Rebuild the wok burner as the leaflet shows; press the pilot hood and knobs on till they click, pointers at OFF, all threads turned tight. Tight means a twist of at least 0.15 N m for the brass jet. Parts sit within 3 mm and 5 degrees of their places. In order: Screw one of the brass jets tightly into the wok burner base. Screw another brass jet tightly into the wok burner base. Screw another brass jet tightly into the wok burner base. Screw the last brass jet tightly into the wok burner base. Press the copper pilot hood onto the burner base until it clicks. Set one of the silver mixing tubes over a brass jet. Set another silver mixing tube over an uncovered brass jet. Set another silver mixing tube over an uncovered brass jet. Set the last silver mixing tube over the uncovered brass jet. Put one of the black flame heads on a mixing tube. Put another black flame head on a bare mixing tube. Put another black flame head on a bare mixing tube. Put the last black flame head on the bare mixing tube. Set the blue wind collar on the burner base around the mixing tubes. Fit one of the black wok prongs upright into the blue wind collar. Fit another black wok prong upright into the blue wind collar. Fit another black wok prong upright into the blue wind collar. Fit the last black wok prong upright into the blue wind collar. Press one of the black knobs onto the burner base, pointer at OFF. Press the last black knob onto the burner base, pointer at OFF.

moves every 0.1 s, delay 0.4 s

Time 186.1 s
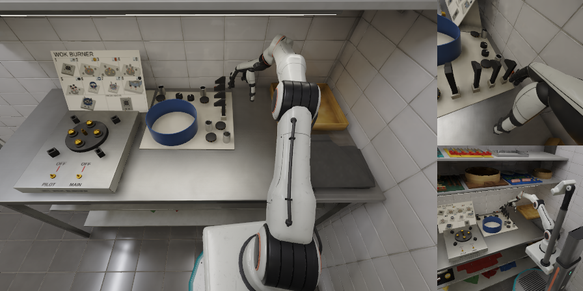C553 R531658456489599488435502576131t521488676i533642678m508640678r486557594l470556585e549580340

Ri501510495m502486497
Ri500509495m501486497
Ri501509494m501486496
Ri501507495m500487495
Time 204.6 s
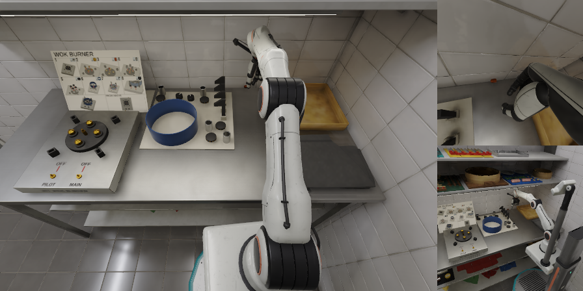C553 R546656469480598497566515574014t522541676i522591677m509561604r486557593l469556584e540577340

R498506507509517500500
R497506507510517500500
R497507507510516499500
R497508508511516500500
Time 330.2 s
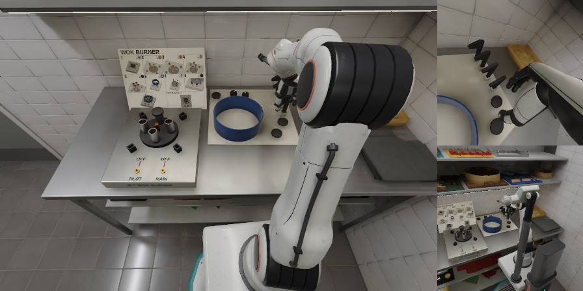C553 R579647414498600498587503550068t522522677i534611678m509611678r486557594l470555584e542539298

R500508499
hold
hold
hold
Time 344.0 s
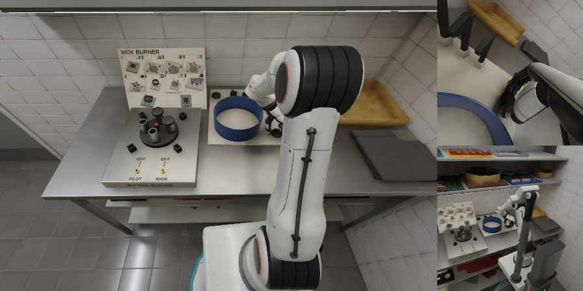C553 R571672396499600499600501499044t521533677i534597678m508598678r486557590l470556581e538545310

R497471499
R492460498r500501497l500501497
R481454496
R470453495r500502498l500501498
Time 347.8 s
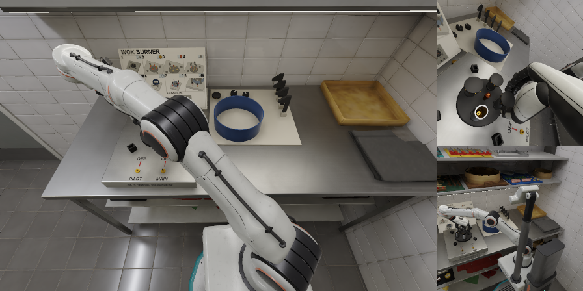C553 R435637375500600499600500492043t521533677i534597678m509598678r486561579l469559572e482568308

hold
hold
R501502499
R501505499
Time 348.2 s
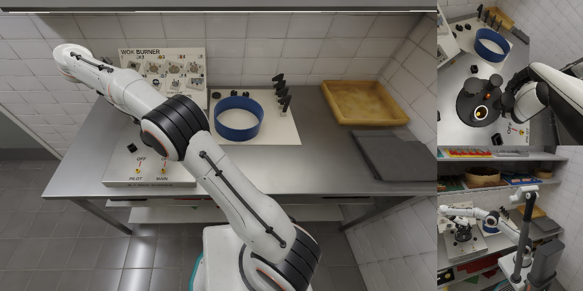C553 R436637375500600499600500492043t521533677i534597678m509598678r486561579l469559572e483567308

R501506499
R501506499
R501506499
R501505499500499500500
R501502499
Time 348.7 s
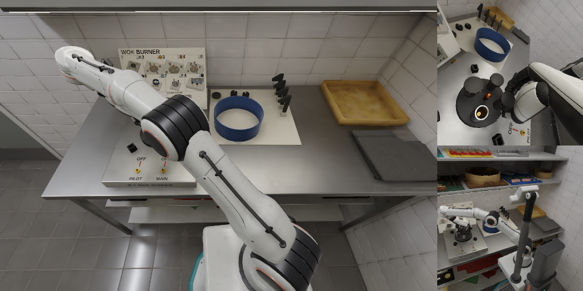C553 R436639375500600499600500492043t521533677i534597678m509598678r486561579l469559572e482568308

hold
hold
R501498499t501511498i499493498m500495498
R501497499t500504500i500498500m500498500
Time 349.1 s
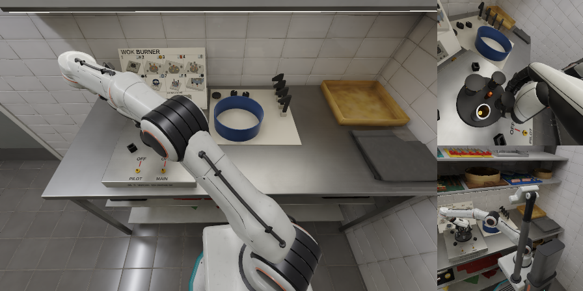C553 R436642375500600499600500492043t521533677i534597678m508598678r486561579l469559572e482568308

Rt500499500i500501500m500501500
Rt500499500i500501500m500502500
Rt500499500i500502500m500502500
Rt500498500i500502500m500502500
Rt500495500i500507500m500505500r500499502l500499502
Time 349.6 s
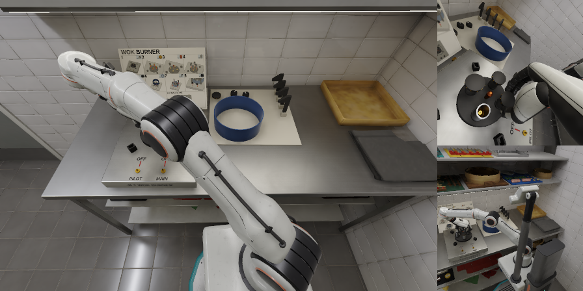C553 R436642375500600499600500493044t521532677i534597678m508598678r486561579l469559572e482568308

Rt500494500i500508500m500507500
Rt500497500r500497508l501497507
Rr500498505l501499504
R502496499t500499500i500502500m500502500r500496506l501498508
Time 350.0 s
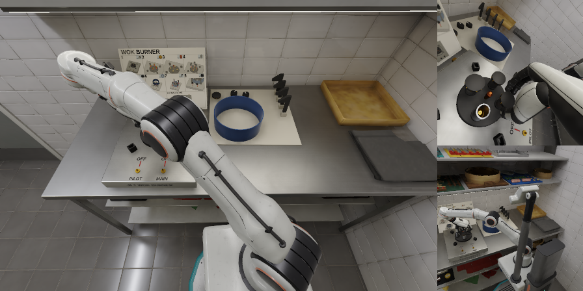C553 R436641375500600499600500492049t521530677i534599679m509601678r486561579l469559572e482568308

R502490499t500497500i500504500m500504500r500498505
R503481499l501499505
R508472501499498501500r500500503
R518471506497495501500r500501502
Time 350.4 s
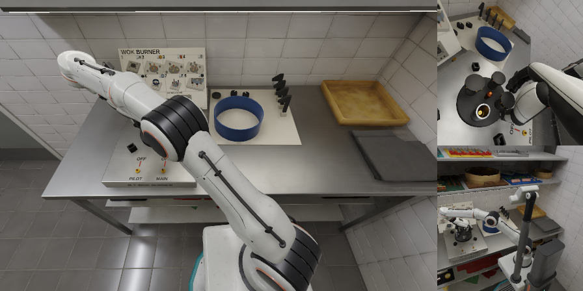C553 R436641375500600499600500492061t521525677i534607679m509607678r486558586l469557578e482568308

R536483514494490502500r500501502
R550497520491486503500
R557504523490484503500
R558507523491483502500
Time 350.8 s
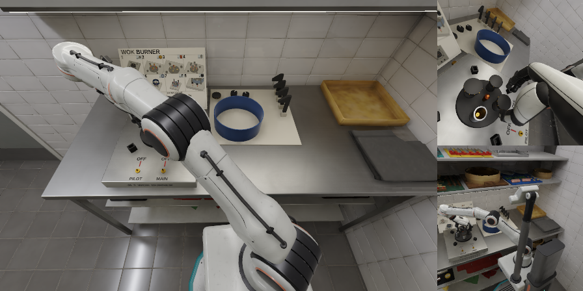C553 R437634376500600499600500494067t521523677i534611679m509611678r486556592l470555584e484566307

R559509524491483501500
R558508526492482500500
R557507528494480500500
R554506528498478500500
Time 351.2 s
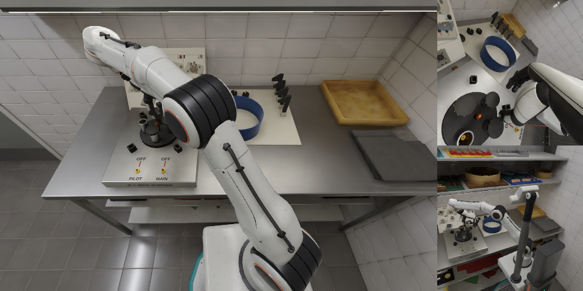C553 R455631383497599486599505513068t521522677i534611679m509611678r486557593l470555584e496556307

R551504529502476501500
R546501530505476503500
R539500529507477504500
R534500531508477505500
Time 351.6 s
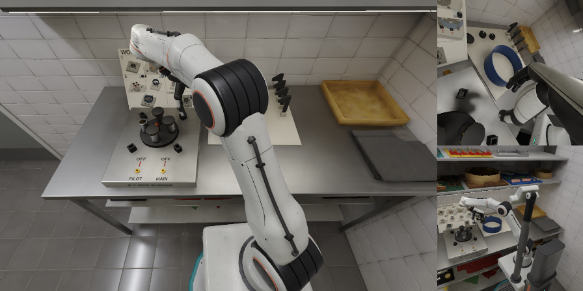C553 R480635394500596472592511538068t521522677i534611679m509611678r486557593l470555584e507550309

R528500536508476506500
R522501544508474507500
R512504553508474506500
R501505559508475505500
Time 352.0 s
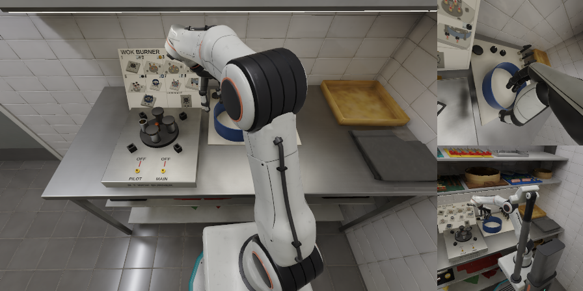C553 R500637407505597476571513569068t521522677i534611679m509611678r486557593l470555584e518544305

R490506559507477504500
R485507558507480503500
R483508555507482503500
R484512550507484503500
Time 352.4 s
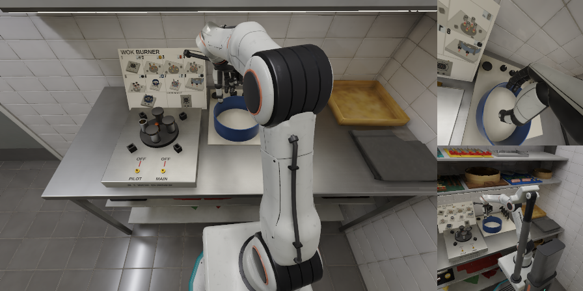C553 R509638427503599486539512591068t521522677i534611679m509611678r486557593l470555584e525544307

R487523544506486503500
R489534534505489503500
R493542520504494503500
R497539508503498502500
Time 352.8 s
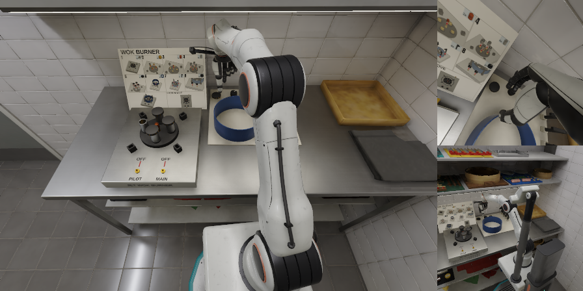C553 R503642452503600493508507599068t521522677i534611679m509611678r486557593l470555584e525557323

R499529502
R499517500
R500507499501500501500
hold
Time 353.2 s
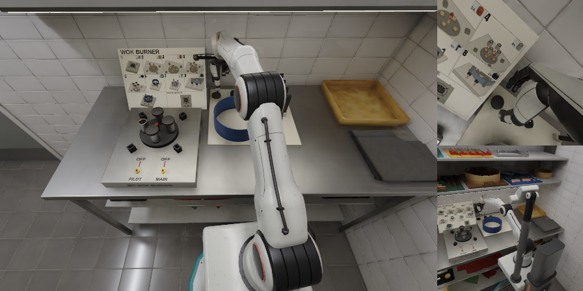C553 R499655466501600497491503600068t521522677i534611679m509611678r486557593l470555584e525572335

hold
hold
hold
R500499499
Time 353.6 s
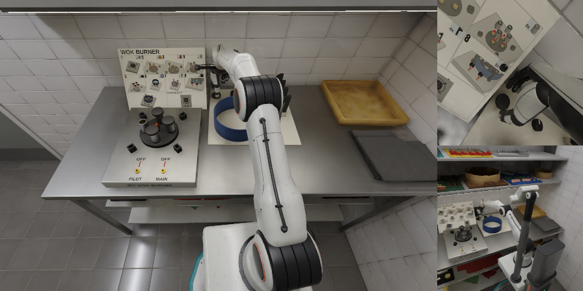C553 R498664467500600499491501600068t521522677i534611679m509611678r486557593l470555584e525574337

R499499499
hold
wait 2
R501503499t500505500i500494500m500495500
R501507499
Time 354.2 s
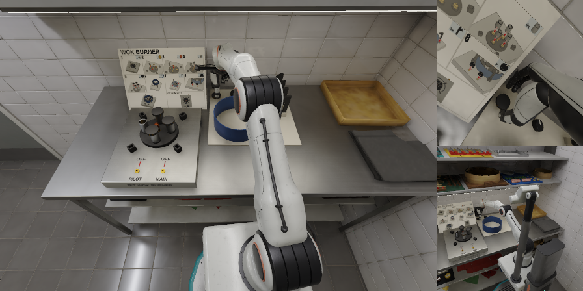C553 R498665467500600499491501600068t521522677i534611679m509611678r486557593l470555584e525574337

R501512499t500505500i500493500m500495500
R501513499501500500500t500505500i500493500m500495500
R501512499i500493500m500495500
R501508499t500504500i500493500m500495500
R501504499t500505500i500493500m500495500
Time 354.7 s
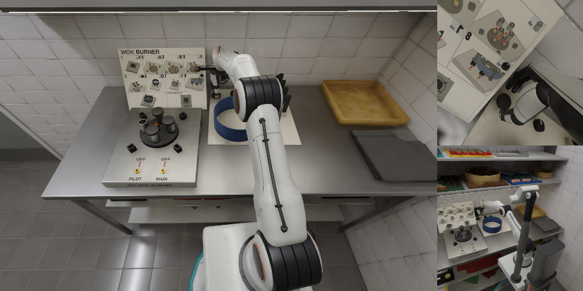C553 R498666467500600499491501600060t521526677i534606679m509607678r486557593l470555584e524575337

Rt500501500i500498499m500495500
Rm500495500
Rt500505499i499494499m500499499
Rt501512498i499491499m500498499r500501497l500501498
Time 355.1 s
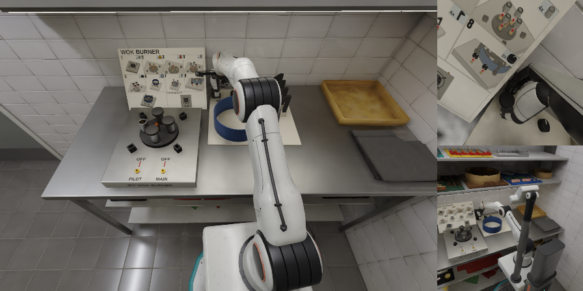C553 R498672468500600499491501600048t521530677i534598679m508601678r486557593l470555584e524576338

Rt501517497i499489498m500495498r500500496l501500496
Rt501518497m500494498r500500496l501501496
Rm500494498r500500496l501501496
R500498499t502517496r500500496l501501496
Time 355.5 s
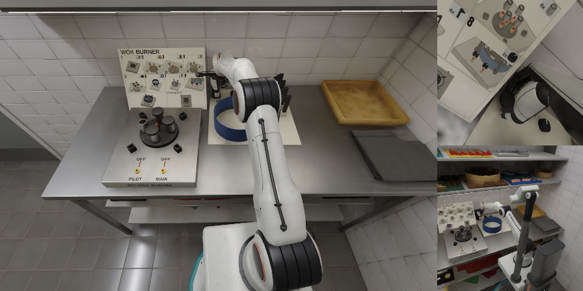C553 R498672468500600499491501600046t521530677i534597678m508598678r486557593l470555584e524576338

R500492499i498489497r500501496
R500484499r500501496l500501497
R501468499
R501454496500501500500r499501496l500501497
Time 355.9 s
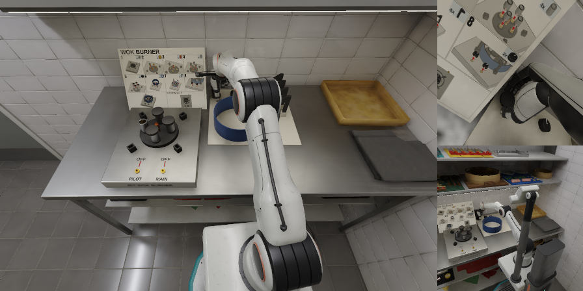C553 R498672468500600499491501600043t521532677i535596679m509597678r486557588l470557580e524576338

R501446488499504500500
R500447478498507499500r499502497l500501498
R499457463497513499500
R499470450495518498500
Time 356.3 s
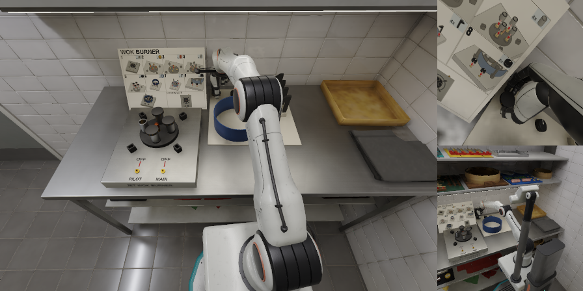C553 R498666467500600500491500600043t521532677i535596678m509597678r486558583l470558576e525574336

R500486441494521498500t503517497r500502499l500500499
R500495439494522498500
R498500438493520498500
R493499439493517497500
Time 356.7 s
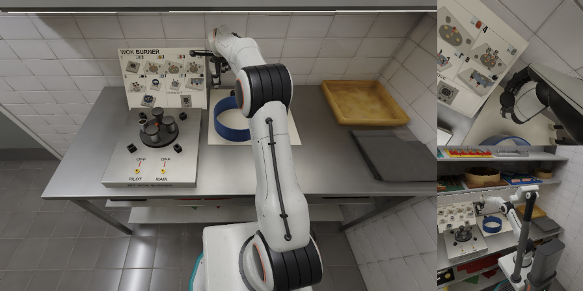C553 R498645458500600498502502600043t521532677i535596678m509597678r485560580l469559573e524560326

R483497441494511496500
R471494445496503494500
R459491453498492492500
R451489461499484490500
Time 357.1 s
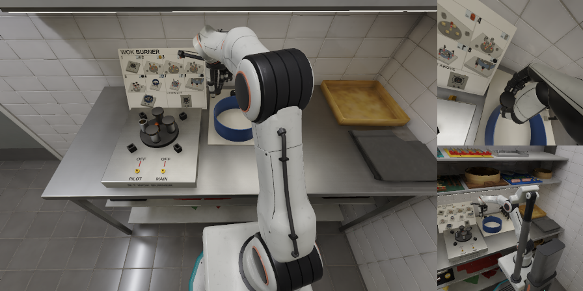C553 R498641433499600492533508594043t521532677i535596678m509597678r486561579l468559572e523547310

R444487469501477490500
R441486475503473491500
R441486478504472493500
R442487479504474495500
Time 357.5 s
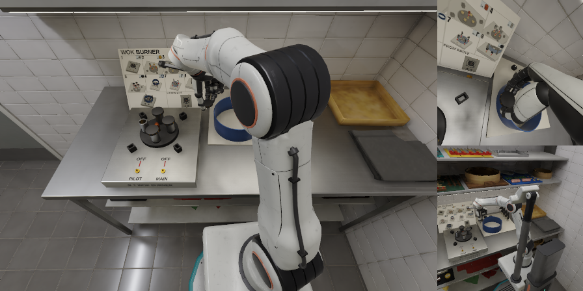C553 R486639410506599489539508592043t521532677i534596678m509597678r486561579l468559572e520540297

R441490480503481501500
R442494482500489507500
R443498484497497512500
R446502487495502515500
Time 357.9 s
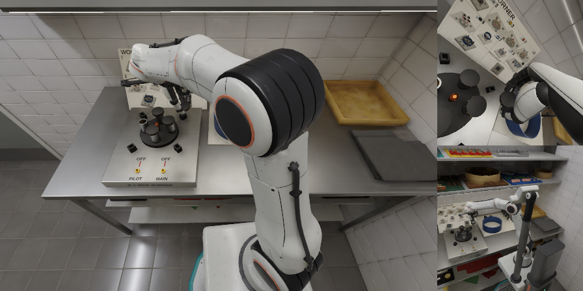C553 R463633399523597500503500600043t522532677i535596678m509597678r486561579l468559572e515539290

R457507490496504514500
R470510492497504511500
R484512495498502507500
R495512498
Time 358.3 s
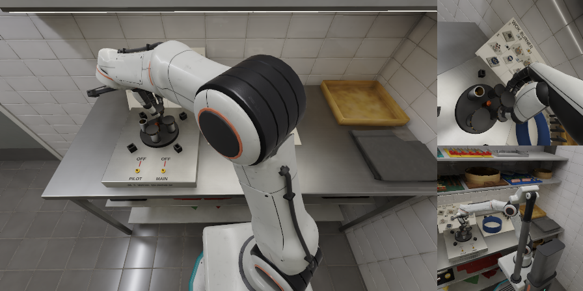C553 R437631392516599505485498599043t522532677i535596678m509597678r486561579l468559572e509540289

R501507499
hold
hold
R501499499
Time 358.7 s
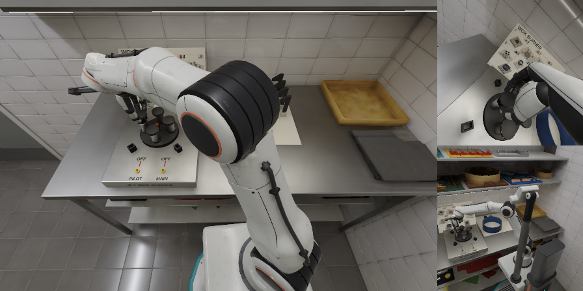C553 R422635389502600500491501600043t522532677i535596678m509597678r486561579l468559572e505543291

hold
hold
R501500500500500501500
R502502500
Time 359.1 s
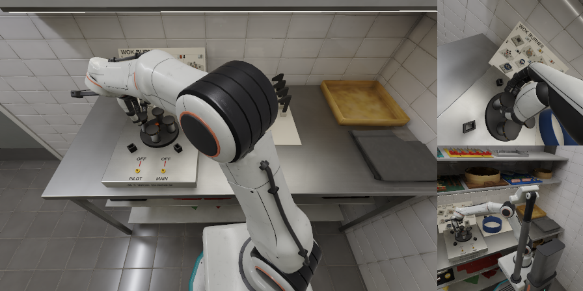C553 R422638389501600499491501600043t522532677i534596678m509597678r486561579l468559572e504543292

R502505499501500501500
R501506499
R501506499
R501507499
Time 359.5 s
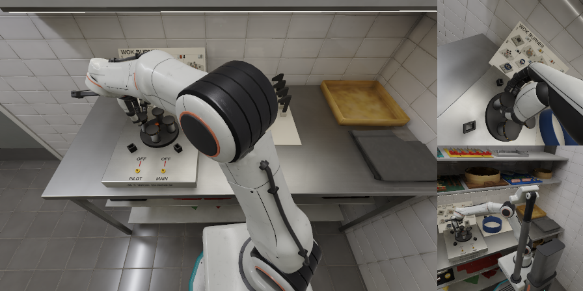C553 R422638389500600499490501600043t522532677i534596678m509597678r486561579l468559572e505543292

R501504499
hold
hold
Rt501513498i499492499m500496499
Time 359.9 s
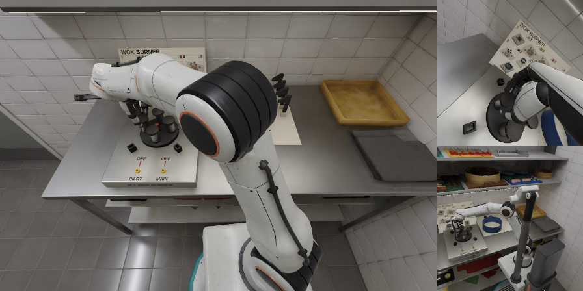C553 R422641389500600500490500600043t522532677i534596678m509597678r486561579l468559572e504543292

R501498499t500504500i500497500m500499500
Rt500499500i500501500m500501500
Rt500499500m500501500
Rt500499500i500502500m500502500
Rt500498500i500502500m500502500
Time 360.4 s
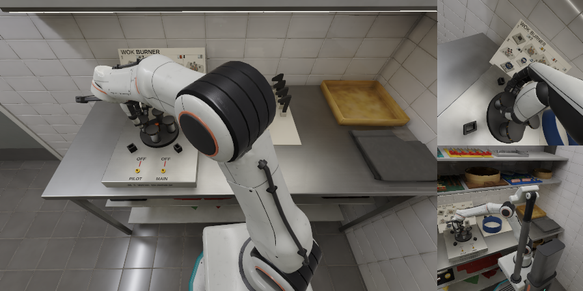C553 R422642389500600500491500600043t522532677i535596679m508597677r486561579l468559572e504543292

Rt500495500i500507500m500506500r500499502l500499502
Rt500494499i499510499m500507500
Rt500498499i499507499m500506500r500497508l501497507
R502499499r500498505l501499504
Rt500501500r500496506l501498507
Rr500497505l501499506
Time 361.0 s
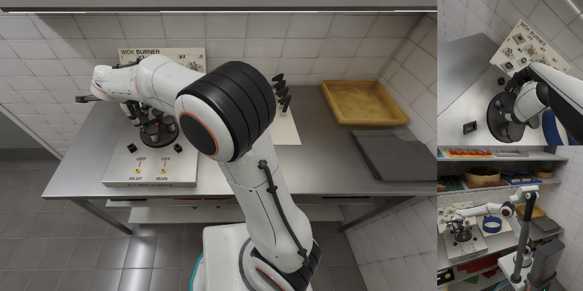C553 R422642389500600500490500600052t521528677i535600679m509601678r486561580l468559573e504543292

hold
R501498499r500500503
R501495499r500501502l501500501
R501489499
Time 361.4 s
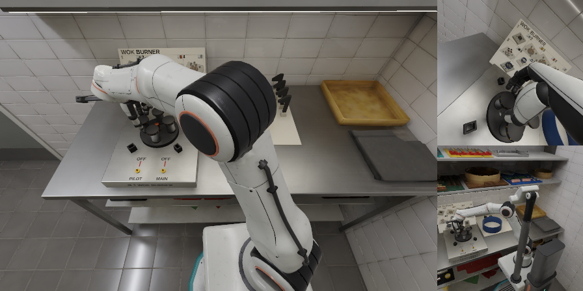C553 R422642389500600500490500600060t521525676i534607678m509607678r486557587l469556579e504543292

R501480499r500501502
R501471499
R501477499r500501501
R501496499
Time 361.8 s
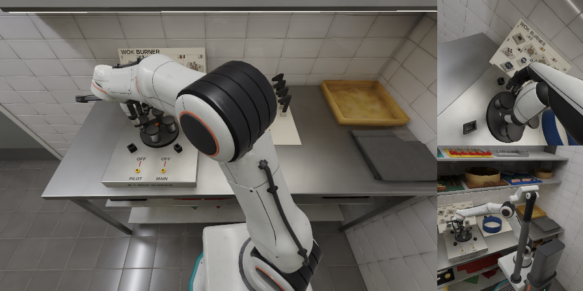C553 R422641389500600500490500600060t521525676i534607678m509607678r486556592l470555584e504543292

R501508499
R501506500
hold
R502499499
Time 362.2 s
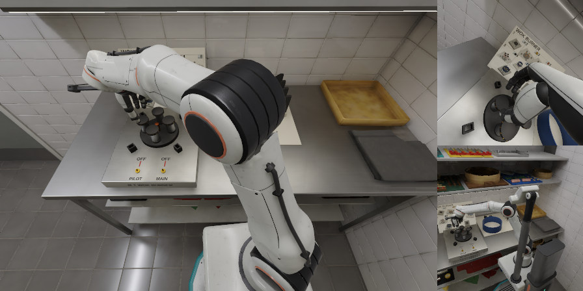C553 R422632389499600500490499600061t521525676i534607678m509607678r486556594l470555584e506542290

hold
Rt500499500i500502501
Rt500491502i499512503m500507501r500498506l500499502
Rt500476502i498524502m499521502r499503537l502497520
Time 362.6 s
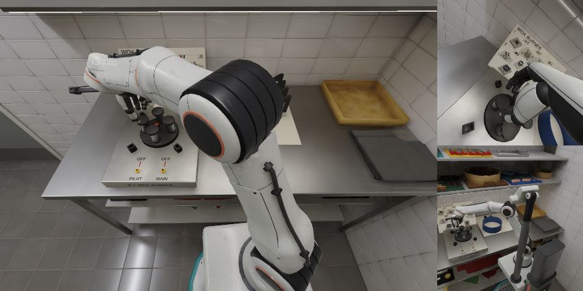C553 R422634389500600500490500600060t521525676i534607678m509607678r486557594l470555584e506542291

Rt501471500i497534498m498532501r496538570l499513554
Rt501472497i497523497m497532499r494585566l492559564
Rt500482497i498511498m498520498r496579535l488590535
Ri499506499r501550505l492565506
Rt500497499r502519498l498533491
